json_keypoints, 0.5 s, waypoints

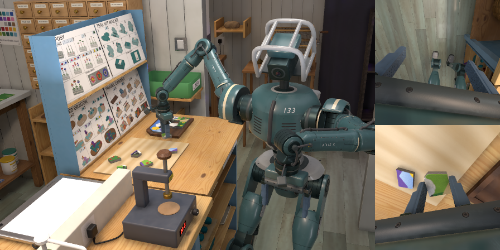R 68 -601 82, -1 0 -100, -48 -88 0, 42. L 537 215 211, 0 0 -100, 0 -100 0, 110. Base. Camera 1457 554 886, -74 -54 -39, -57 82 -5
{"right": {"points": [68.4, -601.4, 202.1, 82.6, -573.8, 82.2, 52.8, -628.1, 82.1]}, "left": {"points": [537.2, 215.3, 330.5, 537.3, 150.2, 210.6, 537.1, 280.2, 210.5]}, "base": [0.0, 0.0, 0.000]}

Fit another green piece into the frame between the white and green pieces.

{"right": {"points": [-101.9, -688.7, 194.8, -77.1, -671.2, 74.9, -126.9, -705.2, 74.8]}, "left": {"points": [537.1, 215.3, 330.7, 537.2, 150.3, 210.7, 537.0, 280.3, 210.7]}, "base": [-0.2, 0.0, 0.000]}
